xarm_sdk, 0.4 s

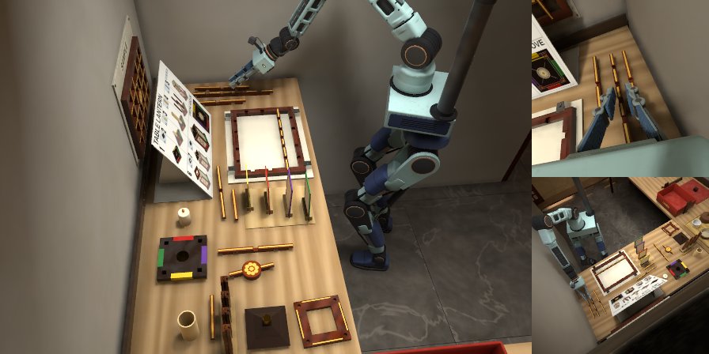R 695 -11 64, 72 23 -65, 29 -96 -2, 23. Base. Camera 203 1422 1173, 16 -65 -74, -97 -24 0
arm.set_servo_cartesian([695.2, -11.4, 64.3, -178.3, -49.3, 15.7])
arm.set_gripper_position(141)
base.move(0.0, 0.0, 0.0)

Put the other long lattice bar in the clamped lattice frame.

arm.set_servo_cartesian([695.5, -12.3, 59.3, -178.7, -49.6, 15.9])
